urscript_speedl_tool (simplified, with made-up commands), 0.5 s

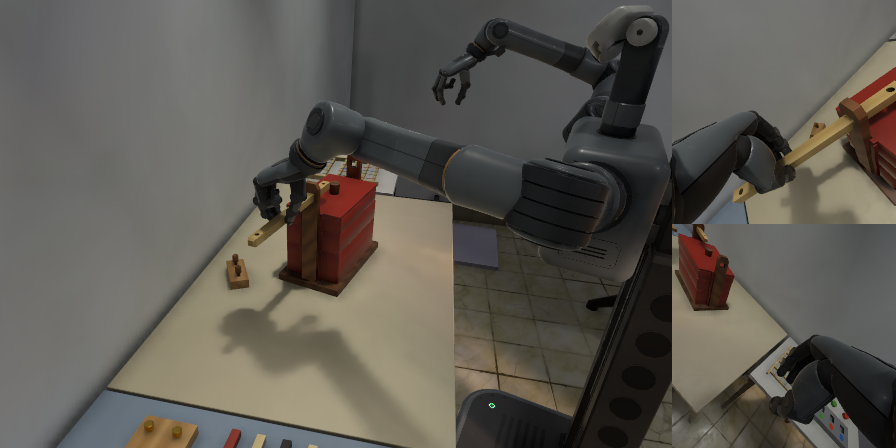R 357 331 1475, 1 100 0, -100 1 -2, 30, tips 16 23 123, 26 70 124, 6 70 124, -13 40 66. L -85 407 814, 0 100 5, 91 2 -42, 11, tips 16 -33 123, 25 -60 125, 6 -61 124, -14 -43 56. Base. Camera 636, 2 46 89, 100 -4 0

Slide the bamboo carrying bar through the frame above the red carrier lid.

right: speedl(in_tool([0.000, 0.000, 0.000, 0.00, 0.00, 0.00]), a=5)
right: rq_move(176)
right: set_thumb([0.000, 0.000, 0.000])
right: set_index([0.000, 0.000, 0.000])
right: set_middle([0.000, 0.000, 0.000])
right: set_ring([0.000, 0.000, 0.000])
left: speedl(in_tool([0.145, 0.001, 0.005, 0.00, 0.00, 0.00]), a=5)
left: rq_move(255)
left: set_thumb([0.000, 0.000, 0.000])
left: set_index([0.000, 0.000, 0.000])
left: set_middle([0.000, 0.000, 0.000])
left: set_ring([0.000, 0.000, 0.000])
set_base([0.000, 0.000, 0.000])
